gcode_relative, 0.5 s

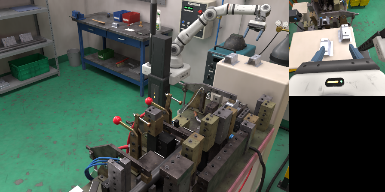R 89 -588 1388, -71 1 -70, 2 100 0, 80. Base. Camera -1712 -1157 1933, 66 56 -51, 65 -76 2

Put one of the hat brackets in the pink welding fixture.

G91 G1 X-17.3 Y-24.4 Z-32.9 A-0.1 B0.0 C-0.5 S80.0
